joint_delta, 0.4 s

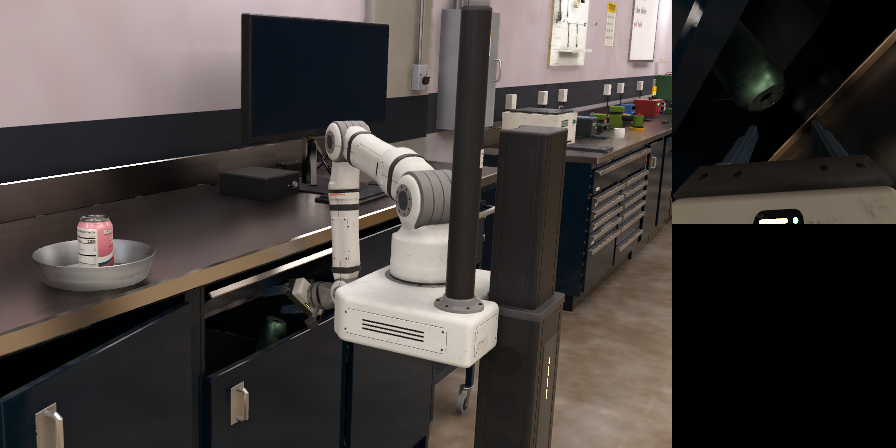R joints 35 74 115 -34 -81 40, 579 -219 796, 96 -1 -28, 20 70 69, 76. Torso joints 589. Camera -617 1513 1453, 50 -84 -21, -86 -51 3

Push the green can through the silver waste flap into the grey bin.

R499498502501500500514
